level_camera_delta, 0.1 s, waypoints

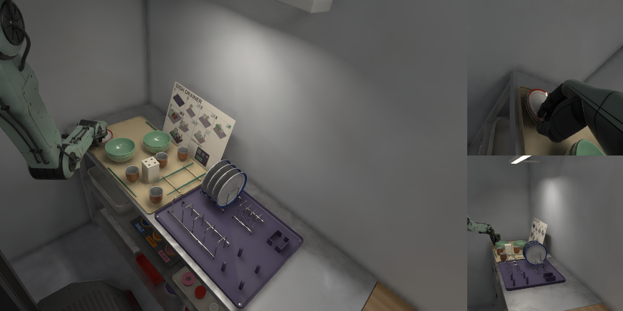R -512 890 1064, -5 97 22, -21 -23 95, 7, tips 20 42 148, 31 68 150, 8 69 149, -13 50 70. Base. Camera 1729, 10 63 77, 99 -16 0

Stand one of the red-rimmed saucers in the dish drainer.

R500496502500500500493t501511497i499495498m500496498r500501498 B500500500
